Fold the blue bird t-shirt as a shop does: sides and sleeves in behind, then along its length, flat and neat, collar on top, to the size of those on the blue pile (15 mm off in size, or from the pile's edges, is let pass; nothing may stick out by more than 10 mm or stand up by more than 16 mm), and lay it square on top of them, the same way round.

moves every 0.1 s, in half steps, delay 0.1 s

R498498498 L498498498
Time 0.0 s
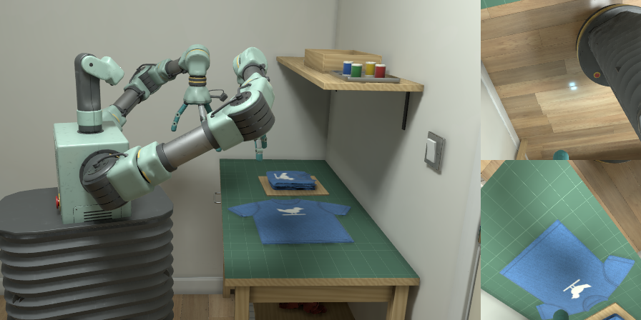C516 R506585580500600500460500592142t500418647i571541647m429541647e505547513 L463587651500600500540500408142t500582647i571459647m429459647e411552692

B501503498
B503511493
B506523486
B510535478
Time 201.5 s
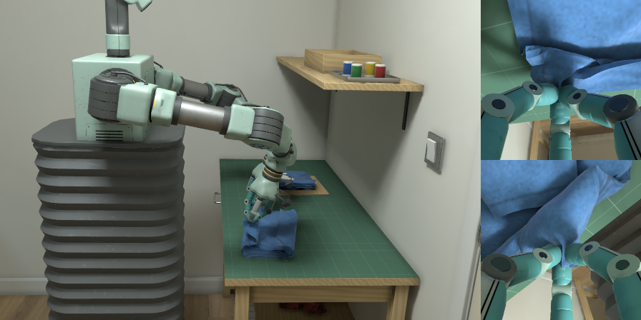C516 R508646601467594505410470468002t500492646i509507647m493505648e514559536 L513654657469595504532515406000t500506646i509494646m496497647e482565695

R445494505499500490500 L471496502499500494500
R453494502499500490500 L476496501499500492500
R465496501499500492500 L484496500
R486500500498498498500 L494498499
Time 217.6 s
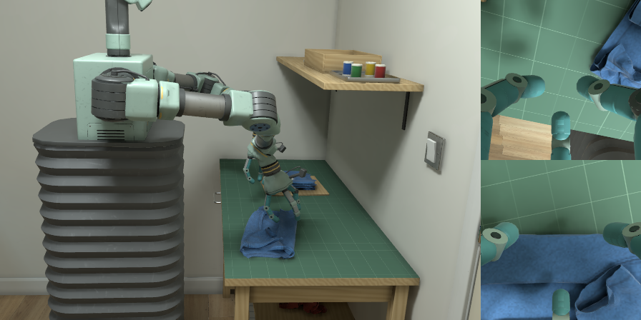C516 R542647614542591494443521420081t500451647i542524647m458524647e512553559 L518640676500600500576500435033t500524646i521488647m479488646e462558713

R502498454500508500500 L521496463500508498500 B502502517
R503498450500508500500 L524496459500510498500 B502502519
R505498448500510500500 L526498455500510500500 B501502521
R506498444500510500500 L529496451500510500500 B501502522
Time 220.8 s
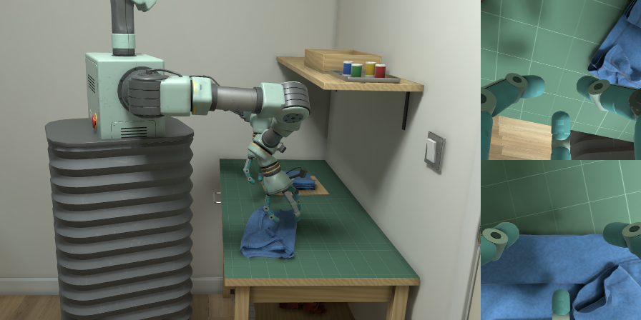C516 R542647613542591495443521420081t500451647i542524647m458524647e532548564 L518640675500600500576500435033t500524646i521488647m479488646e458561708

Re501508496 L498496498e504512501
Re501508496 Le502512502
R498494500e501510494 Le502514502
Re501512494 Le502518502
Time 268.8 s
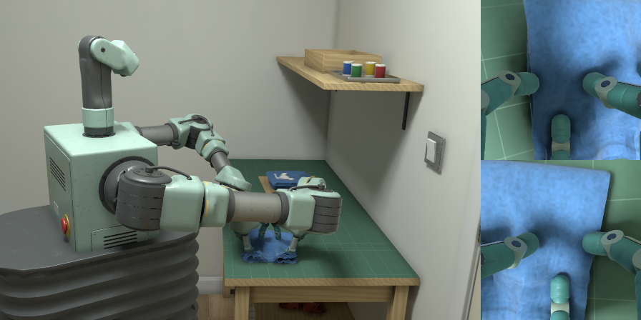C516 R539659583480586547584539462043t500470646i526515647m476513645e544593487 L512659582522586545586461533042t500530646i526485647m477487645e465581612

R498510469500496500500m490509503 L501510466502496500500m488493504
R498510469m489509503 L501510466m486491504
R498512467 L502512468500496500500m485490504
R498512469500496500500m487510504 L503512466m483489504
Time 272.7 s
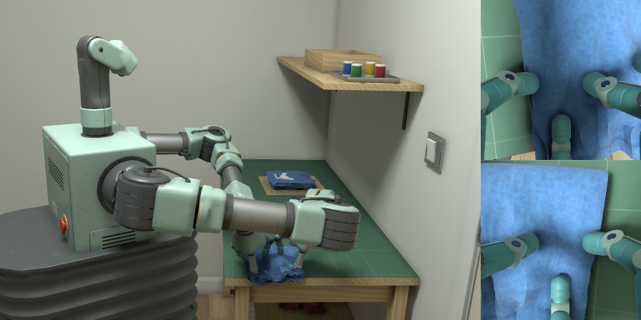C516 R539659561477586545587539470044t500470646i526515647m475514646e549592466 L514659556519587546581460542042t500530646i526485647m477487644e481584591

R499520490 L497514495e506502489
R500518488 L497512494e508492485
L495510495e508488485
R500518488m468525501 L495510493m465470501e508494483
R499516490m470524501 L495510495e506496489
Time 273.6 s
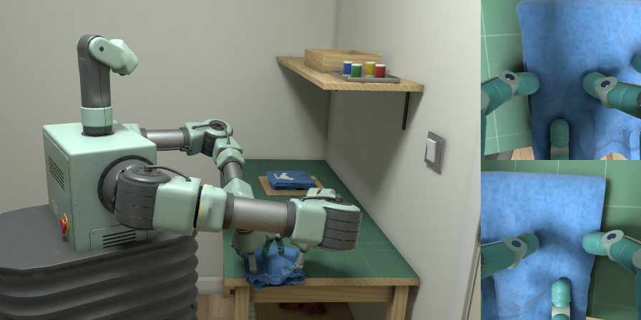C516 R540658560477586545587539470047t500470646i526515647m470517646e549591465 L514658555519587546582460542047t500530646i526485647m471482646e482578588

Rm476520502 L496512497m473478501
Rm477519502 Lm474479502
Rm478519502 Lm475479502
Rm479518503 Lm476480502
Lm477481503
Rm480517503 Lm478482503
R499514494m480517503 L496510499m479482503
R499512494m481517503 L496506499m479483503
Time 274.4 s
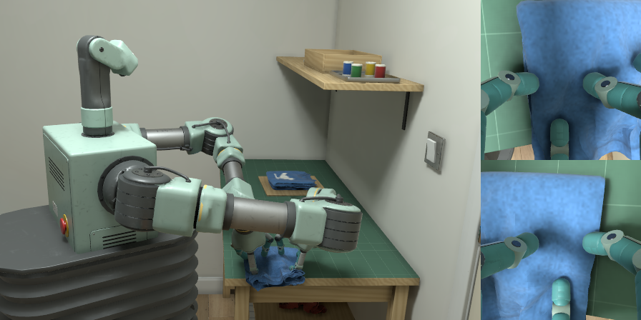C516 R540658560477586545587539470047t500470646i526515647m471517647e549591465 L514658555519587546582460542047t500530646i526485647m472482647e482578588

R499504494500500502500m481516503 L496500499
R501498494 L494494497503500505500m480484503
R501490494m482515502 L495488495m481485502
R501486492 L495482495m484487502
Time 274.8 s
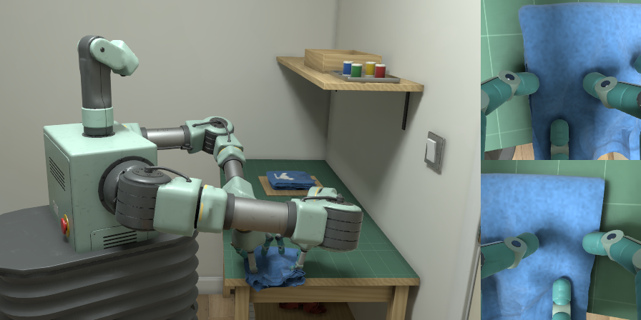C516 R540657559476586544587539470049t500470646i526515647m468520649e549590465 L513656555518586547582461541050t500530646i526485647m467479649e483577587

R501480492m487511501 L495478493m487489501
R501478492m492507500 L495476493m492493500
R502472488504498501500m497503500 L493474489506500501500m498498500
R502472486506498503500m502499499 L494472487508500501500m503503499
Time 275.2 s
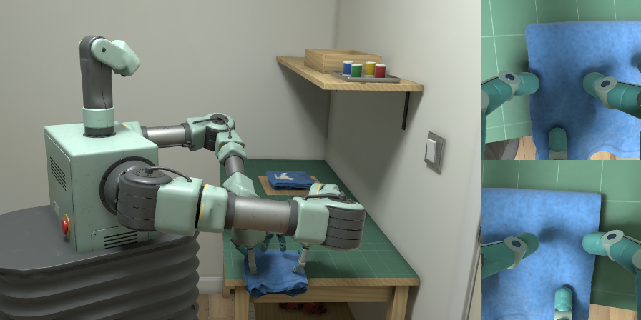C516 R541653557476586545587540470058t500470646i526515647m459528650e549589463 L513652553517586549583461541058t500530646i526485647m458471650e483574586

R502476488506498501500m506495499 Lm508507499
Rm512490498 L497488494m513511497
R498494498502500500500m512490498 L496496499m513510497
Rm510492498 Lm509507498
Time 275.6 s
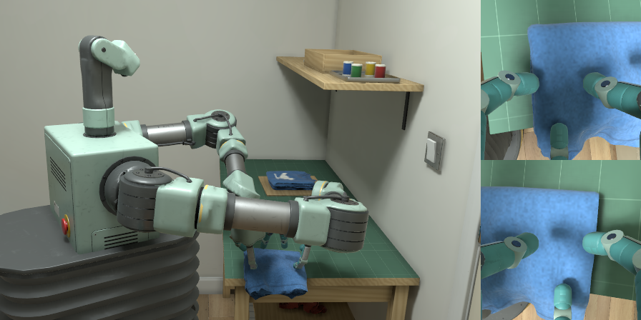C516 R541651556475585547587541472049t500470646i526515647m468520648e550588460 L513650552517585550583460540049t500530646i526485647m469481648e484571584

R496498501 Lm505504499
hold
hold
hold
L498498502
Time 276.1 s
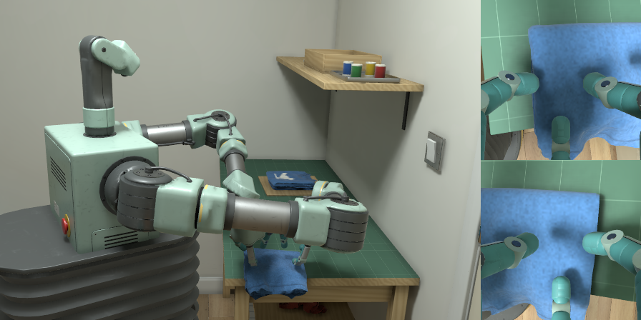C516 R541651556475585547586542472045t500470646i526515647m474516647e550588460 L512650552516585550583460540045t500530646i526485647m474485647e484571584

hold
hold
R499492496t500492500i507505500m493504500 L496492497500500498500t500508500i508496500m493496500
R499484492502500500500t500483500i515509500m486508500 L497486494502500498500t500517500i515492500m486492500
R500476486504498501500t500483500i515509500m485508500 L496478485t500517500i515491500m485491500
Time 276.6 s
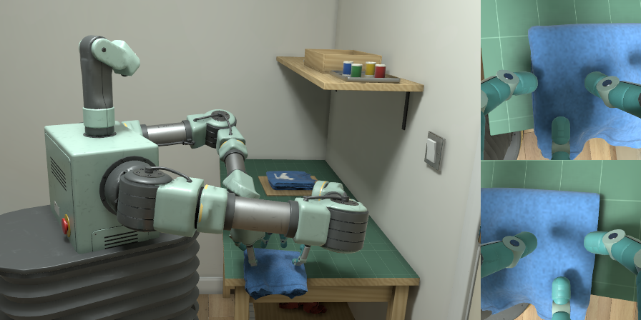C516 R541650556475585547586542472058t500462647i532518647m468519647e550588459 L512649552517585551583460540058t500538647i532482647m468482647e484571583

R501470480506498501500 L497474479504500499500
R501470476506498499500 L497472477505500497500i505497500
R502472474506498499500 L497476475506500497500
R502480474506498499500 L497482475506498497500
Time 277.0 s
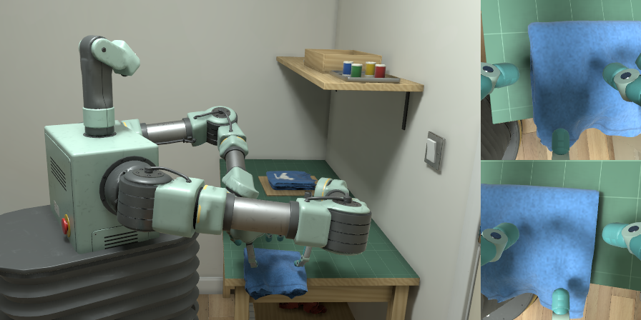C516 R542645552474583550587543474081t500452646i542524647m458524647e550586454 L512645548518583553582457538081t500548646i542476647m458476647e485567579

R502488474506498501500 L499490476
R500494472 L499496476506500499500
R500498472506500501500 L499500476506500501500
R500502472506500501500 L500502474506500501500
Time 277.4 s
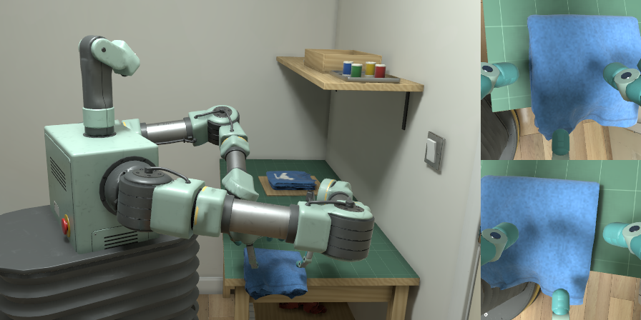C516 R543644547473581552587544476081t500452646i542524647m458524647e549587448 L513644544518581556582456537081t500548646i542476647m458476647e487567573

R498504469506500501500 L500504474506500501500
R498508469506500501500 L500508474506500499500
R498510469506500501500 L499512476506500499500
R499512476 L499512480
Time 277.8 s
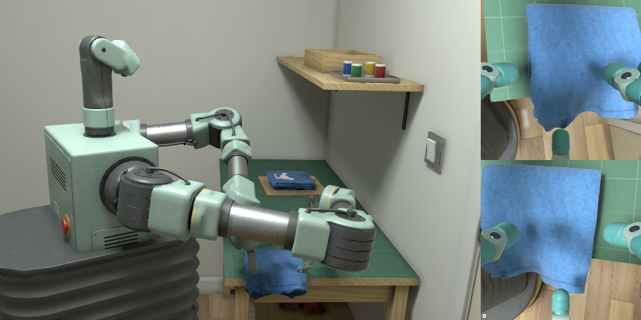C516 R543646542473579556587545478081t500452646i542524647m458524647e548589441 L513646539518578559582454536081t500548646i542476647m458476647e489568566

R499512480504500501500 L498510484504500501500
L497506492
hold
R498498500
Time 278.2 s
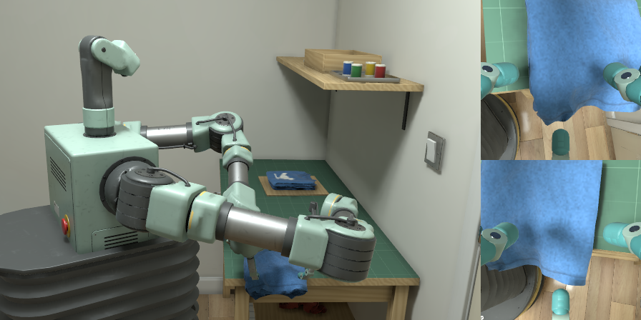C516 R543647540473578557586546479081t500452646i542524647m458524647e547590438 L513648538518578561582454535081t500548646i542476647m458476647e490569563

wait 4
R496498501
hold
R495498503
hold
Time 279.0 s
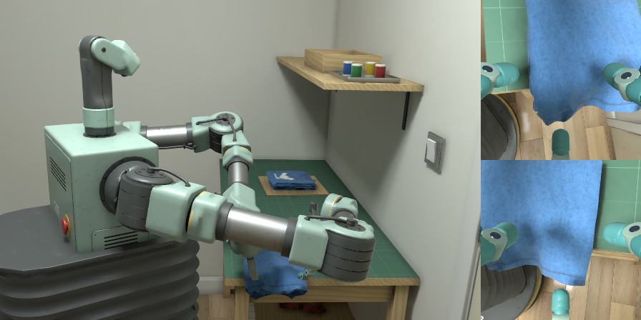C516 R543648540473578557586546479081t500452646i542524647m458524647e547590438 L513648538518578560582454535081t500548646i542476647m458476647e490569563

hold
L498498500
hold
R497496504 L498496502
R497492508 L497492508498500500500
R498486516498500500500 L496486518
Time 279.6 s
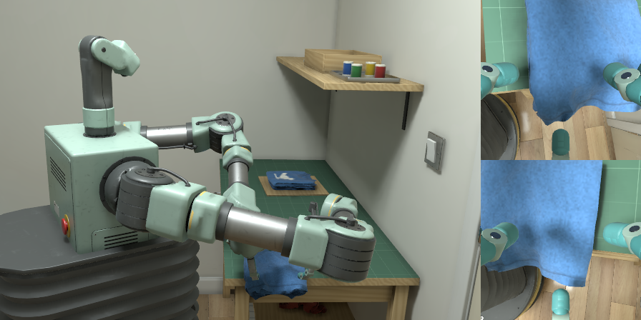C516 R543648540473578557586546479081t500452646i542524647m458524647e547590439 L513647538518578560582454535081t500548646i542476647m458476647e490569563

R498480526496500499500 L494480525496500499500
R497476534 L493478533
R499476540496500497500 L493478539496500499500
R496480544496500499500 L494482546496500499500
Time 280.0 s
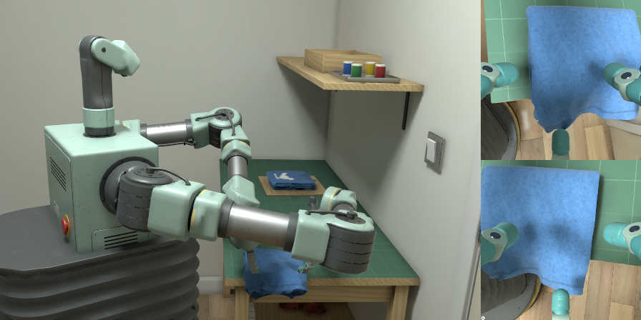C516 R543644545473579555586545478081t500452646i542524647m458524647e549588444 L513644543518579559582455536081t500548646i542476647m458476647e488566569

R496486546496500499500 L493486548496500499500
R493492550496500499500 L493492550496500499500
R493498552496500499500 L493496552496500499500
R493500553496500499500 L493498553496500499500
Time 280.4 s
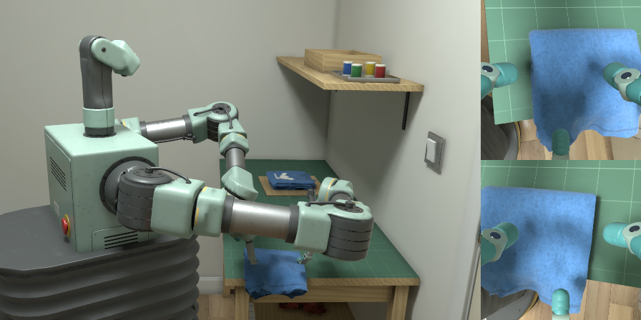C516 R543643554473580553587545477081t500452646i542524647m458524647e550587453 L512643551518580557582456537081t500548646i542476647m458476647e485564578

R492500555496500499500 L492500555496500499500
R493500553496500497500 L493502553496500499500
R493500550496500497500 L493502550496500499500
R494502544496500497500 L494504544496500499500
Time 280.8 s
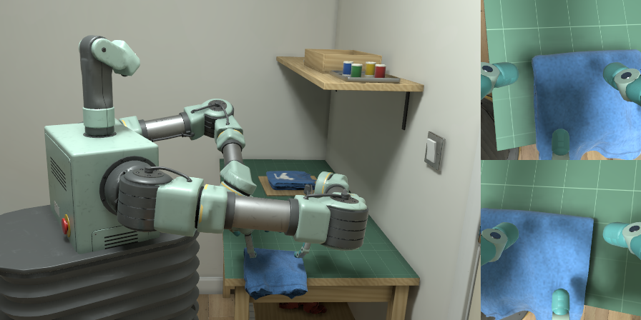C516 R542644563473582551587543476081t500452646i542524647m458524647e550587463 L511644560518582555582456538081t500548646i542476647m458476647e481564588

R495502538496500499500 L495504538
R494506529 L494506529498500500500
R495512524 L495512524
R496520518 L496518518
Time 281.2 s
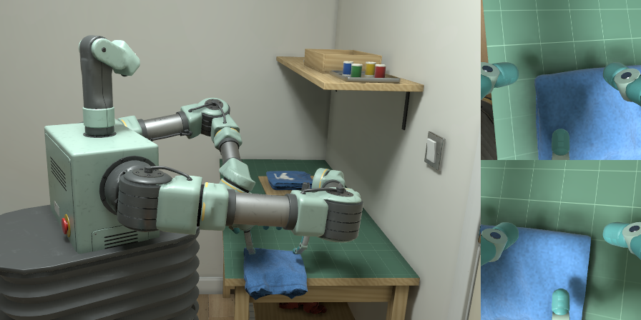C516 R542646569473583549587543475081t500452646i542524647m458524647e549587470 L511646566519583553582457538081t500548646i542476647m458476647e479565593

R496528516 L498528516
R496532512 L498532514
R495534509 L497534510
R497530506 L497530506
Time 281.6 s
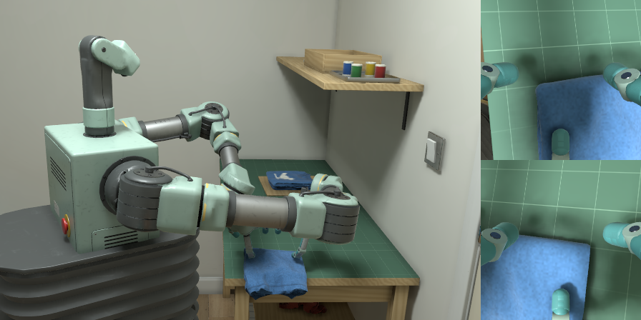C516 R541651571473583549587543475081t500452646i542524647m458524647e548591473 L511651568518583553582457539081t500548646i542476647m458476647e478569595

R497522504 L497524504
R498514502 L498516502
R496506499
hold
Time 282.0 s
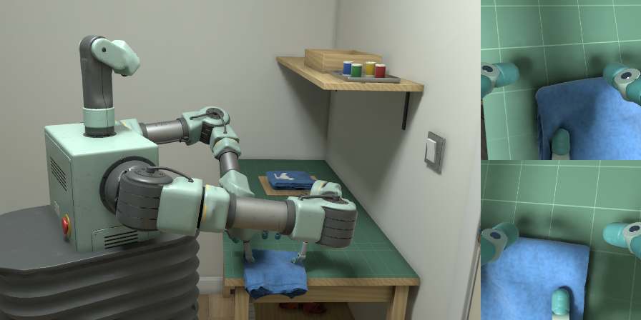C516 R541654571473583550587543475081t500452646i542524647m458524647e548593473 L511654569518583553581457539081t500548646i542476647m458476647e478572595

hold
R498498500m499501499
hold
L498500500
R496500499
R496502499 L498502500
L496502499m499499500
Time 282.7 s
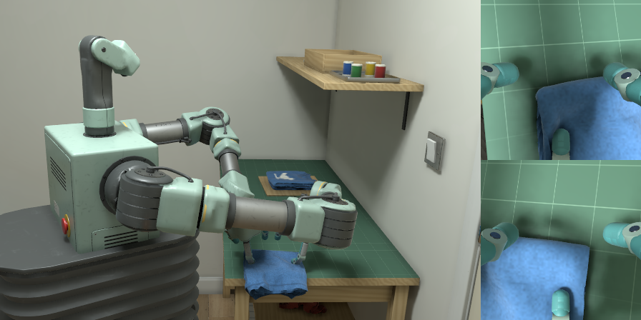C516 R541655571473583550587543475081t500451646i542524647m458524646e548593473 L511654569519583553581457539080t500548646i542476647m459476647e478572595

R498502502m499501501 L496504501
R497500504 L497502506m498499500
R497500508 L497500510m498498500e495512509
R496498512 L498500514
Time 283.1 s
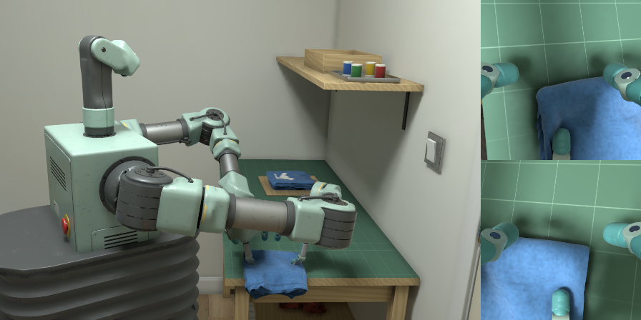C516 R541655572473583549587543475081t500451646i542524647m458524647e547593474 L511655569519583553582457539080t500549646i542476647m458477646e478572595

R496500516 L496500516m498497500
R496498518 L495500520
R496498518 L495500520
R496498518 L495500520
